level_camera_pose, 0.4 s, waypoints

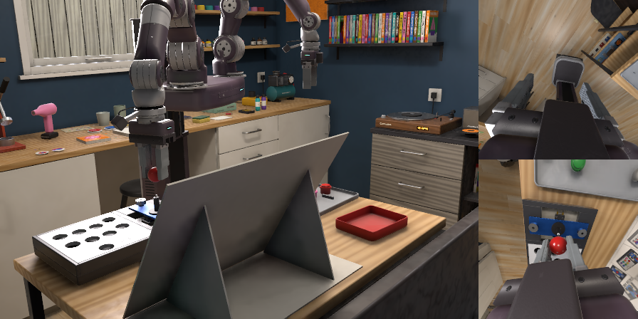R -203 296 1034, 0 100 0, 89 0 -45, 33. L 258 176 1753, 0 100 0, -34 0 -94, 94. Base. Camera 1263, -1 25 97, 100 3 0
R449574509500600500589500455033 L565544688500600500466500406094 B500500500

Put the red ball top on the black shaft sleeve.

R449580508500600499590500456000
